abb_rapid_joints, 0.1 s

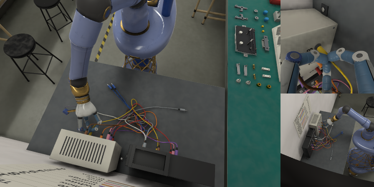R joints 7 56 -17 106 122 49 67, 647 -73 49, 71 32 -62, -70 34 -63, 0, tips 0 -6 131, 9 4 134, -8 4 134. Torso joints 574. Base. Camera 727 165 809, -39 -7 -92, -22 98 2
MoveAbsJ [7.0,56.1,-16.6,106.3,122.5,49.3,66.8], vmax, fine, tool0;
g_MoveTo 0.2;
Set_thumb [0.0,-6.0,130.7];
Set_index [8.5,3.6,134.2];
Set_middle [-8.3,3.7,134.2];
Set_torso [573.7];
Set_base [0.0,0.0,0.0];

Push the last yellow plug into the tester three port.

MoveAbsJ [7.0,56.8,-16.2,105.7,124.8,50.0,65.2], vmax, fine, tool0;
g_MoveTo 6.1;
Set_thumb [0.0,4.4,122.6];
Set_index [-12.4,-7.0,115.1];
Set_middle [12.7,-7.8,115.1];
